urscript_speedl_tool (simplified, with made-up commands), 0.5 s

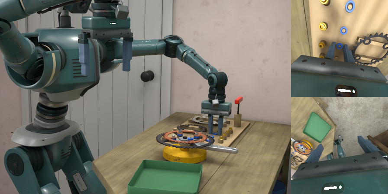R -91 133 996, 0 100 1, -74 0 -67, 110. L 284 463 1616, 0 100 0, -90 0 43, 26. Base. Camera 1339, 0 20 98, 100 -1 0

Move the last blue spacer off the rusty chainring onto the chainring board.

right: speedl(in_tool([0.000, 0.000, 0.000, 0.00, 0.00, 0.00]), a=5)
right: rq_move(0)
left: speedl(in_tool([0.017, 0.001, -0.125, 0.00, 0.00, 0.00]), a=5)
left: rq_move(195)
set_base([0.000, 0.000, 0.000])
